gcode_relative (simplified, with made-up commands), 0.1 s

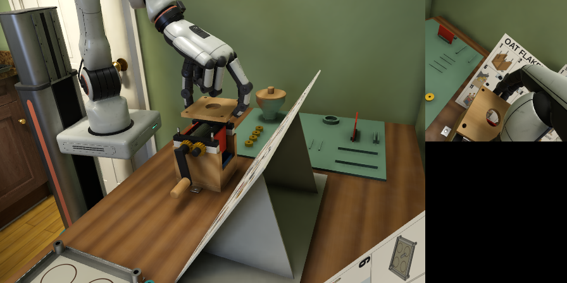R 562 -295 194, 0 0 -100, 99 -15 0, 105, tips 21 1 177, 33 127 178, 9 127 178, -15 61 79, -31 59 72. Base. Camera 763 -973 463, -26 85 -46, 96 27 -6

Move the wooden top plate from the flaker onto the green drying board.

G91 G1 X21.3 Y8.4 Z0.0 A0.0 B0.0 C0.0 S90.0
